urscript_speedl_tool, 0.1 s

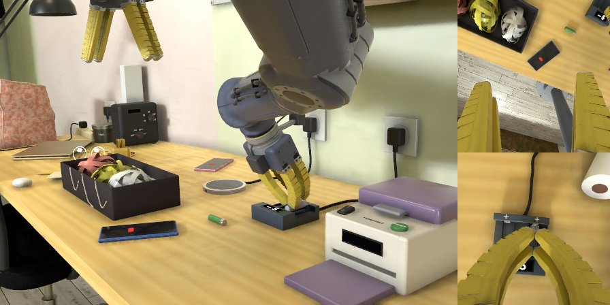R 124 292 936, 40 87 29, 58 0 -81, 0. L -204 10 951, 0 100 0, 91 0 -41, 110. Camera 337, -1 20 98, 100 3 0

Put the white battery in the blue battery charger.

speedl(in_tool([-0.016, 0.007, 0.025, 0.00, 0.00, 0.00]), a=5) # right
rq_move(254) # right
speedl(in_tool([0.000, 0.000, 0.000, 0.00, 0.00, 0.00]), a=5) # left
rq_move(0) # left
